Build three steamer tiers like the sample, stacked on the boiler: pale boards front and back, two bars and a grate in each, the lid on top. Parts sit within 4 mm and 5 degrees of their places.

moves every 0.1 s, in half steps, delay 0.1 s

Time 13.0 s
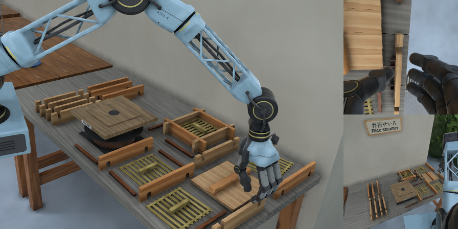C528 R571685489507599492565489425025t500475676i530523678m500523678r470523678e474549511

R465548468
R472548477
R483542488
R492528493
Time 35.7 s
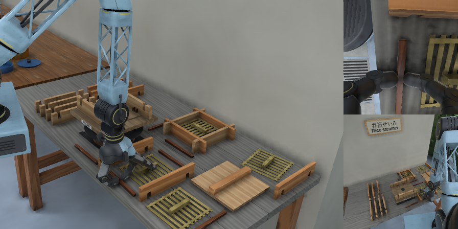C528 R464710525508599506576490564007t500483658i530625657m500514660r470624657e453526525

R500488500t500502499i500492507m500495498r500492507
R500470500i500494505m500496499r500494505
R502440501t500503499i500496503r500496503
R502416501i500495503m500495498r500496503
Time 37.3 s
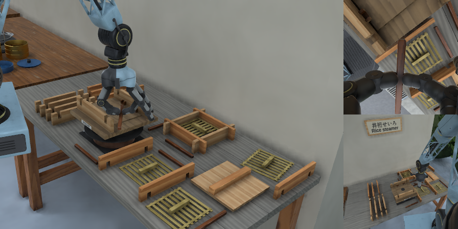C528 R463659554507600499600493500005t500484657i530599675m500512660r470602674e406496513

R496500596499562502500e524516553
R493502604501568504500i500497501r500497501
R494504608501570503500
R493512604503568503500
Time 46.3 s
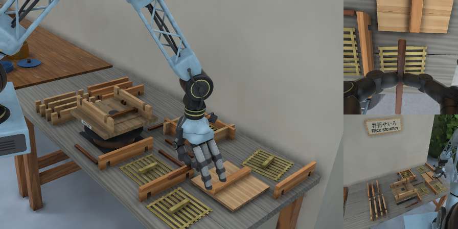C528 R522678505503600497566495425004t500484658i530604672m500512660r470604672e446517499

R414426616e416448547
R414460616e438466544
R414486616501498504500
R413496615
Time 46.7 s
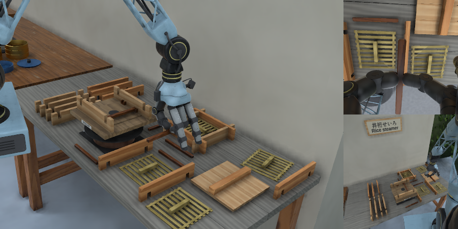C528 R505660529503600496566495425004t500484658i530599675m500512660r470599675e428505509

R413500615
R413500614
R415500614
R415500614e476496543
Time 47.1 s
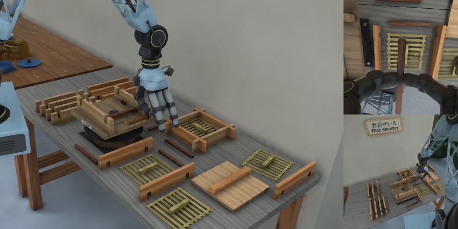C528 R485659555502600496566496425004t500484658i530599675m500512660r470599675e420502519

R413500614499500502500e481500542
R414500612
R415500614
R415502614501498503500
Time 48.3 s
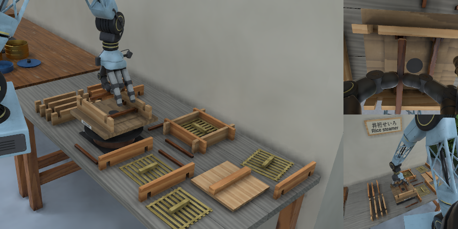C528 R447664606501600495567496426004t500485658i530599675m500512660r470599675e412506545

R500500500
R500504500
R502510501502500501500
R502516501
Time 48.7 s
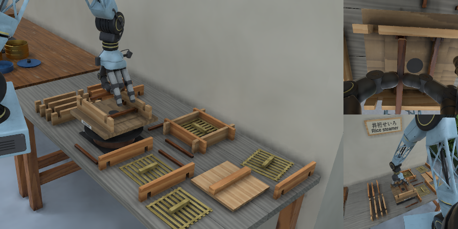C528 R447665606501600496567496426004t500485658i530599675m500512660r470599675e412506545

R500520500
R498526499
R500534500e520516516
R501534498
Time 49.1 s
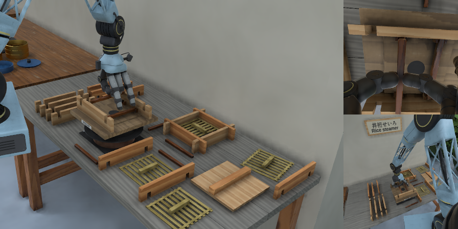C528 R447669606501600497567497426004t500485658i530599675m500512660r470599675e414508547

R501530498
R498524499
R500520500
R501516498
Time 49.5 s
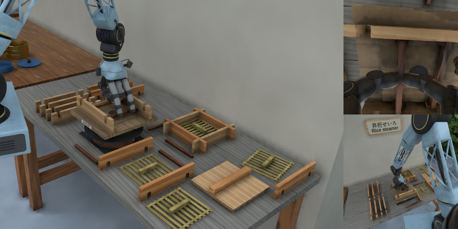C528 R447675606501600497567497426004t500485658i530599675m500512660r470599675e418511550

R501512498
hold
hold
hold
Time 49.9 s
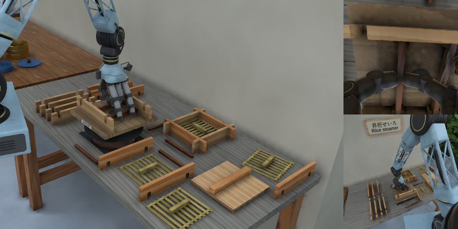C528 R448678606501600497567497426004t500485658i530599675m500512660r470599675e419512552

R500500500
hold
Rt500502499m500497499
Rt500499500m500499500
Rm500501500
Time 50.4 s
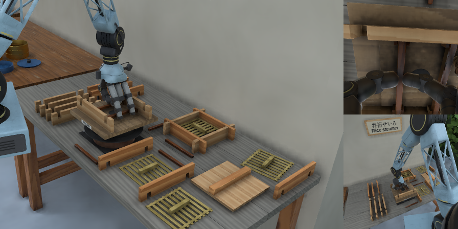C528 R448678606501600497567497426004t500484658i530599675m500512660r470599675e419512552

hold
Rt500498500i500502499m500503500r500502499
Rt500495500i500513492m500505500r500513492
Rt500495500i500519488m500506500r500515491
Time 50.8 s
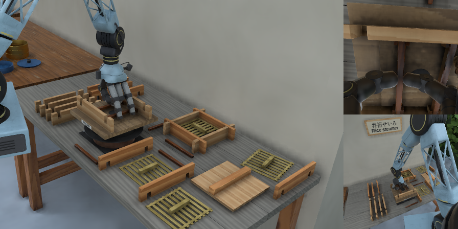C528 R448678606501600497567497426007t500483658i530600675m500514660r470600675e419512552

Ri500518487r500514491
Ri500512491r500511492
Ri500508493r500507494
Rt500499500i500506495r500506495
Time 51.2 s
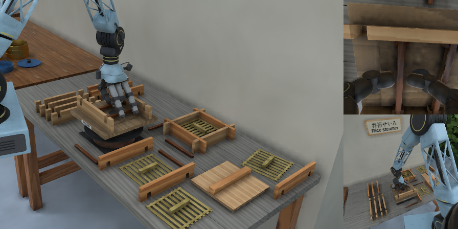C528 R448678606501600497567497426016t500479658i530620661m500519660r470617664e419512552

Rr500505496
R500490500r500508493
R500476500r500505496
R500462500r500503497
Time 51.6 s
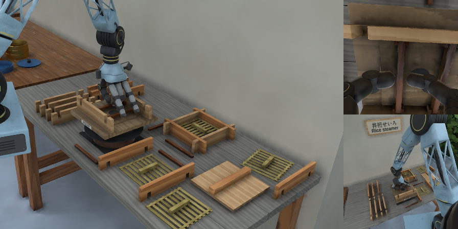C528 R448676606501600497567497426017t500479658i530625657m500519660r470623658e418512551

R500458500
R500462500
R498472499
R500482500
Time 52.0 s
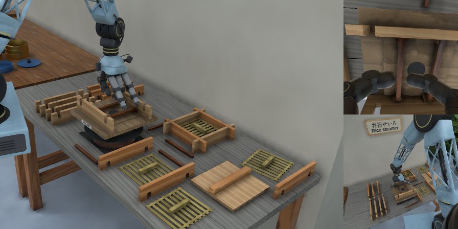C528 R448669606501600497567497426017t500478658i530625657m500519660r470625657e415508547

hold
hold
hold
Rt500497503i500498501m500503503r500498502
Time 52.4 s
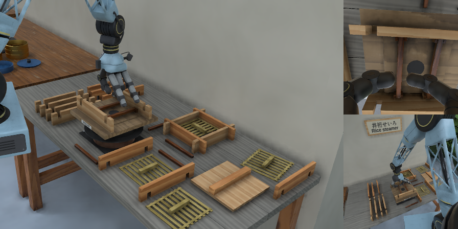C528 R448667606501600497567497426017t500478658i530625657m500519660r470625657e414507546

Rt500482514i500491507m500518513r500490508
Rt500459521i500482513m500544520r500478515
Rt500442516i500474516m500558515r500471518
Rt500447507i500474515m500552505r500475514
hold
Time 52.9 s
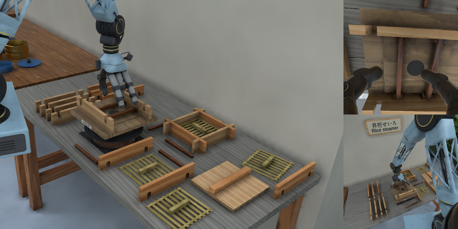C528 R448667606501600497567497426089t500446678i530608669m500558680r470606670e414507546

Rm500514497
Rt500492497
Rt500495498
R504500495t500499498i500496500m500497500r500496500
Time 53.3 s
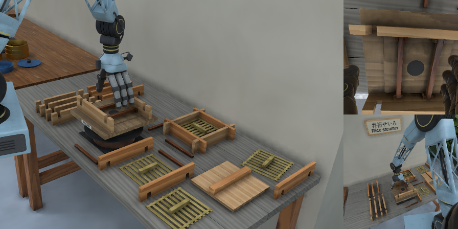C528 R448667606501600497567497426152t500411678i530591678m500589678r470591678e414507546

R511500487t500504499i500493500m500493500r500492500
R531500466t500509500i500490500m500490500r500490500
R558500438499500497500t500510500i500490500m500489500r500490500e520496467
R579500413t500510500i500490500m500490500r500490500
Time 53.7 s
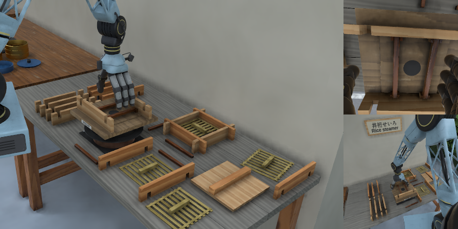C528 R450667603501600497567497426145t500414676i530584679m500582678r470583678e415507544

R592500403499500497500t500508500i500490500m500490500r500490500
R595498400497500497500t500507500i500490500m500489500r500489500
R595498398t500506500i500490500m500489500r500489500
R595500398497502497500t500507500i500489500m500489500r500489500
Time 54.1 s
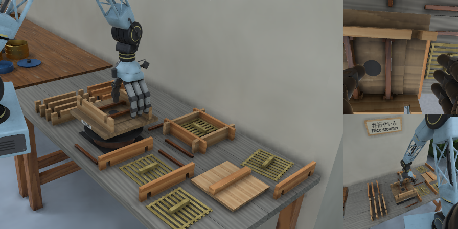C528 R468667584503600496567495426122t500424677i530571679m500570678r470571678e420506535

R595500398t500507499i500490500m500489500r500489500e536506453
R595500400497500497500t500508499i500489500m500489500r500489500e536508453
R594502395497500497500t500508499i500489500m500488500r500488500e537510456
R595516398497500497500t500509500i500489500m500488500r500488500e545518463
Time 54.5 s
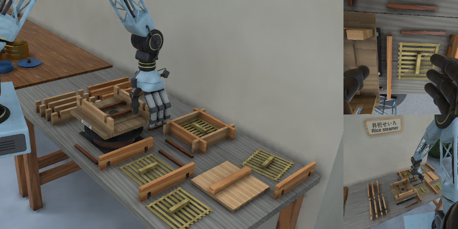C528 R487667563504600494566493426101t500432676i530559679m500556678r470557678e427507525

R595538398498500495500t500510500i500489500m500488500r500488500e560530468
R593562399t500511500i500489500m500488500r500489500e573546473
R586582405497500497500t500511500i500488500m500488500r500489500e583558476
R569578425497502497500t500510500i500488500m500488500r500488500
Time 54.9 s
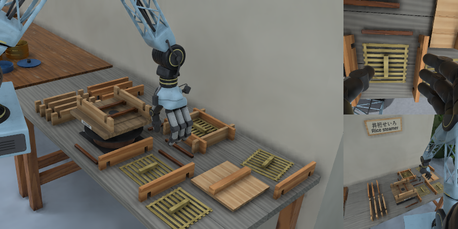C528 R506674542505600493567491426077t500442676i530545679m500542678r470543678e440513518

R545556452t500510500i500488500m500488500r500488500
R521526478t500511500i500488500m500488500r500488500
Rt500512500i500489500m500494500r500494500
R501502498t500512500i500494500m500495500r500494500
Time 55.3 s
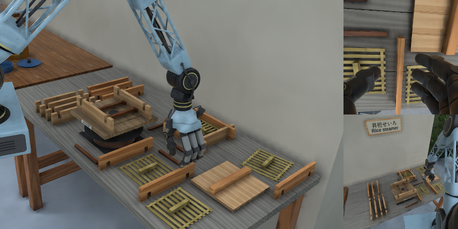C528 R517686531506599492566490425051t500453676i530532679m500528678r470530678e451522514

Rt500512500i500495500
Rt500512500
Rt500502499i500498499
Rt500503499i500497499m500498499r500497499
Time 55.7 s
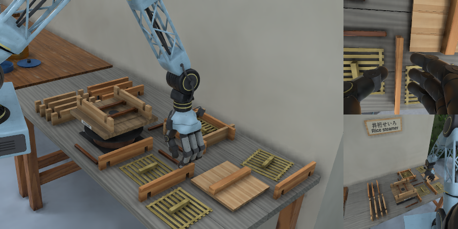C528 R517686530507599492566489425034t500467676i530524679m500524678r470524678e451522515

R496504499t500503500i500500499m500500499r500499500
R492510493t500505500i500501500
R482518485m500501500r500501500
R474526476t500501500i500500501m500500501r500500499
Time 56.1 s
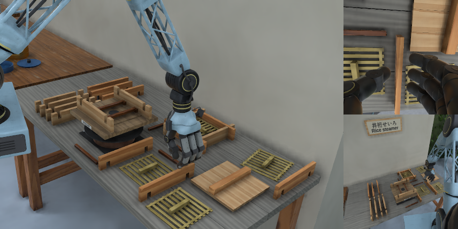C528 R516687530507599492566489425029t500470676i530523678m500523677r470523678e451522515

R473530475t500503499i500498500m500498500r500498499
R479532480t500500501i500501500m500501500r500501500
R488530487t500503499i500499499m500499499r500499500
R493528495t500501500i500501500m500501500r500501501
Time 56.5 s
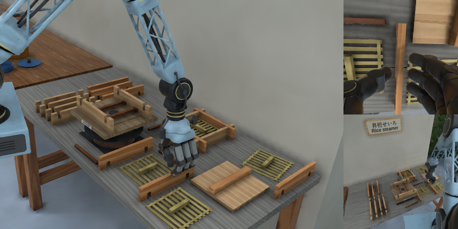C528 R512692526507599492566489425026t500473675i530523678m500523678r470522677e453524515

R498520499
R500514500
hold
R500504500
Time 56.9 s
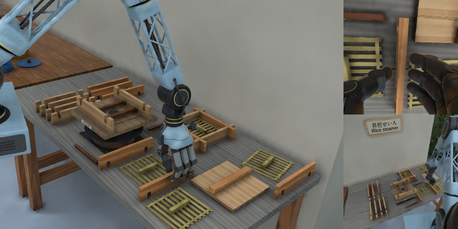C528 R511697525507599492566489425026t500474675i530523678m500523678r470523678e455526516

hold
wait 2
Rt500502500i500497500m500497500r500496499
Rt500504500i500495500m500496500r500494499
Rr500495500
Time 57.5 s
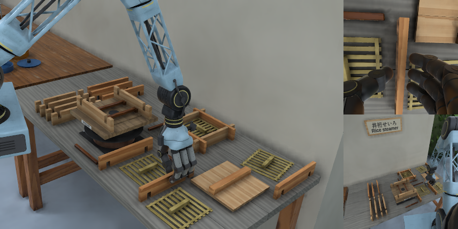C528 R511698525507599492566489425024t500475675i530522678m500522678r470522678e455527516

Rt500504500i500495500m500496500r500496500
Rt500504500i500495500m500496500r500496500
Rt500504500i500495500m500496500r500495500
Rt500504500i500495500m500496500
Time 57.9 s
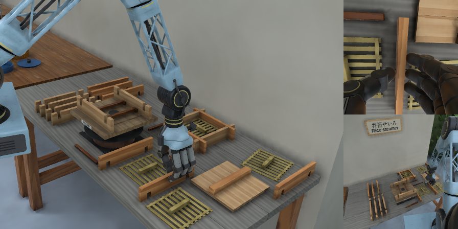C528 R511698525507599492566489425016t500478675i530517678m500518678r470517678e455527516

Rt500501500i500495500m500496500r500495500
Rt500499500i500500499m500496500r500501500
Ri500501499m500496500
Rt500504499i500498499m500500499r500498499
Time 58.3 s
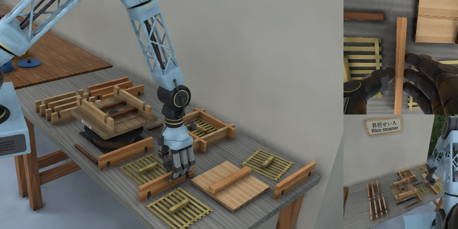C528 R511698525507599492566489425011t500479676i530514678m500514678r470515678e455527516

Rt500510497i500494499m500498499r500494498
Rt500514495i500492498m500495498r500492498
Rt500514495i500492498m500494498
R496494505t500513495i500492497r500493497
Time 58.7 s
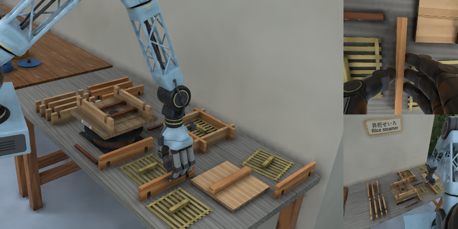C528 R511698525507599492566489425009t500481675i530513678m500514678r470514678e455527516

R493482513r500492497
R480458533
R462430561e440448521
R442408586e419434526
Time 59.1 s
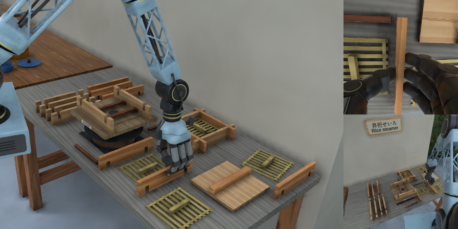C528 R508692529507599492566489425009t500481676i530513678m500514678r470514678e452524518

R433400599e407432529
R429398604e401438527
R428398608e402444520
R425398609e406450514
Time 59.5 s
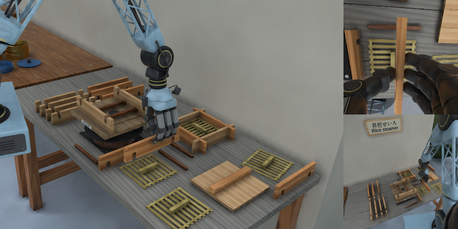C528 R496675547508599492566489425009t500481676i530513678m500514678r470514678e434510523

R428398608e412456509
R431406605e421466506
R433420599e438476508
R446450581
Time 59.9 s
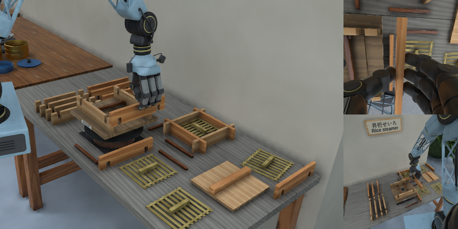C528 R480652571508599491566488425009t500481676i530513678m500514678r470514678e415501526

R466486554
R484514528
R494524511
R497520501
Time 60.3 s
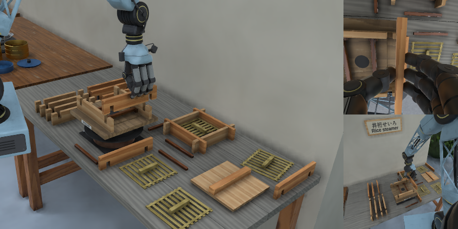C528 R474650581507599491566489425009t500481676i530513678m500514678r470514678e410500529

R501510498
hold
hold
hold
R494502506502498501500
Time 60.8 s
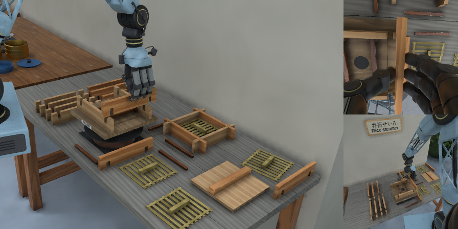C528 R474652581507599491566489425009t500481676i530513678m500514678r470514678e412501530

R487506512504500501500
R484508516503500503500
R485506514503500503500
R491506507
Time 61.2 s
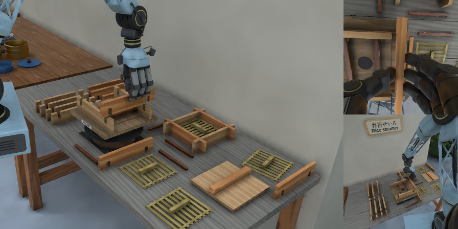C528 R472653583506600493566491425009t500481676i530513678m500514678r470514678e412501530

R497508503
R500512500
R500518500
R499522497
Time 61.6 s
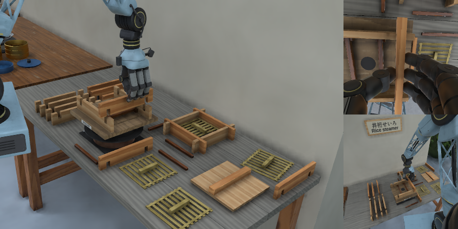C528 R470655584505600494566492425009t500481676i530513678m500514678r470514678e413502531

R501524498
R499522497503500499500
R495518496504500495500
R493514495504500495500i500491497
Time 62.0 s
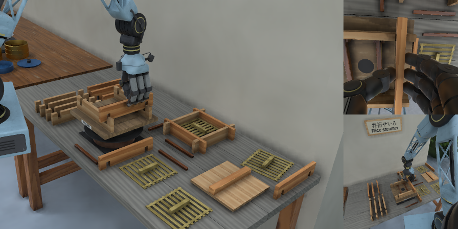C528 R471660584505600495566492425009t500481676i530513678m500514678r470514678e416503533

R496510499503500497500
R502508501
R504504501
R503500503
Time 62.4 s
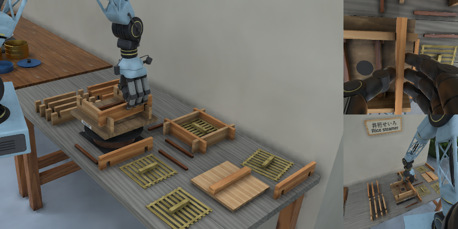C528 R470662583508600497566492425009t500481676i530513678m500514678r470514678e415503533

R502500501499500502500
R502502501497500503500
R503506503494500504500
hold
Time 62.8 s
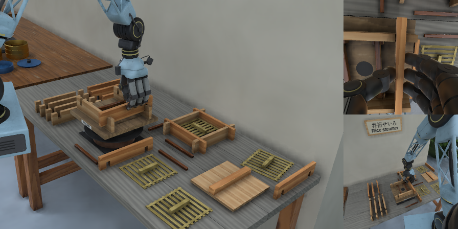C528 R470663584507600496566493425009t500481676i530513678m500514678r470514678e417504534

hold
hold
hold
hold
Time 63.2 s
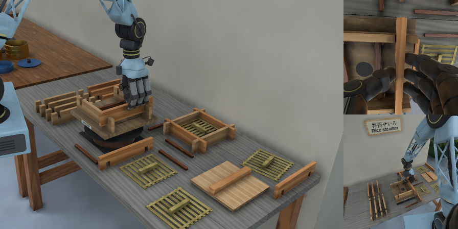C528 R471663584506600494566492425009t500481676i530513678m500514678r470514678e418505535

R501508498
R501518498
R501524498
R500524500
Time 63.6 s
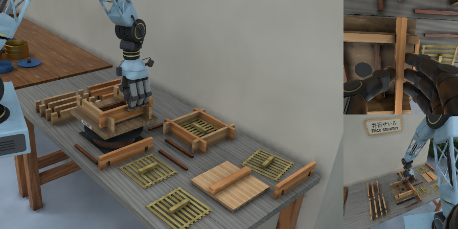C528 R471664584506600494566492425009t500481676i530513678m500514678r470514678e419506536

R500518500
R500512500
R500506500
hold
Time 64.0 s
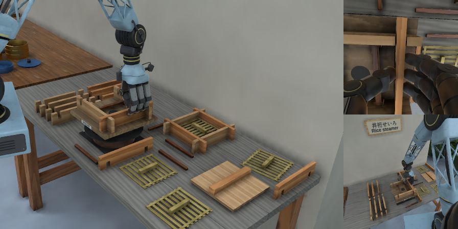C528 R471669584505600494566492425009t500481676i530513678m500514678r470514678e421507538

Rt500512496i500490496r500493498
hold
Rt500509497i500493497m500496499r500495498
Rt500503499i500498499m500499499r500498499
Rt500500499i500501500m500501500r500501500
Rt500499500
Rt500499500i500501500m500501500r500501500
Rt500499500i500501500m500501500r500501500
Rt500497500i500503500m500503500r500503500
Rt500493500i500508500m500508500r500508500
Rt500493500i500508500
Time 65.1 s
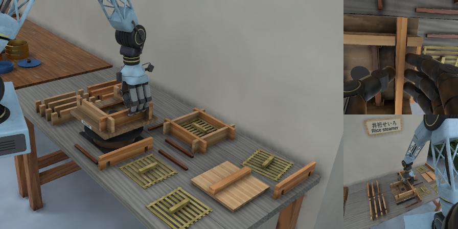C528 R471669584505600494566492425014t500478676i530515678m500516678r470516678e421507538

Rt500496500
Rt500499500
Rt500501500
R500498500
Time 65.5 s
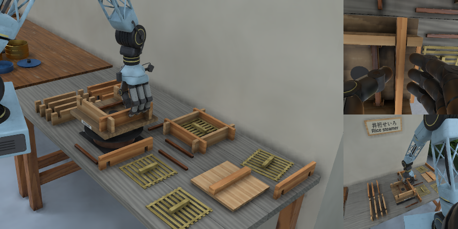C528 R471669584505600494566492425027t500473676i530523679m500523678r470523678e421507538

R499484502
R497468508
R492454533
R486450565e482494502
